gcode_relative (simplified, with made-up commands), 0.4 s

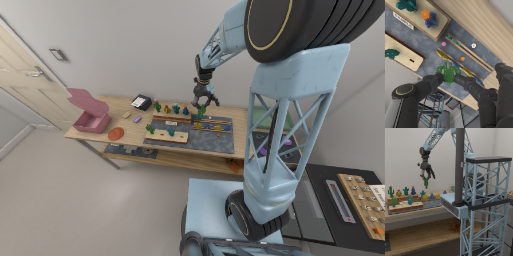R 617 185 1069, 1 -1 -100, 50 -87 1, 18, tips 0 -22 175, 30 100 175, 0 20 177, -30 100 175. Camera 14 209 1650, 59 4 -81, 7 -100 0

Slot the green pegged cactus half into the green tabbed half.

G91 G1 X-29.1 Y105.5 Z21.3 A-0.1 B-0.1 C21.3 S4.0
